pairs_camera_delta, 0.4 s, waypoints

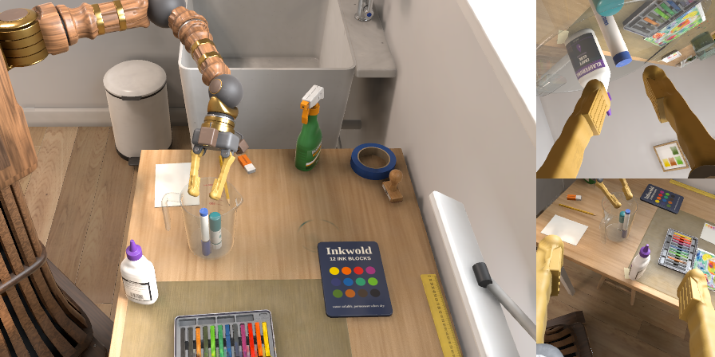R -460 -43 982, 79 14 59, 32 74 -60, 100. L -127 24 1253, -19 97 -13, 92 13 -37, 32. Camera 1062, 3 -72 -69

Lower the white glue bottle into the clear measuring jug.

R: position x=+0 y=+0 z=+0 rotation rx=+0.0 ry=+0.1 rz=+0.0 | L: position x=-31 y=-8 z=-21 rotation rx=+1.1 ry=+27.3 rz=+3.0 grip=+4
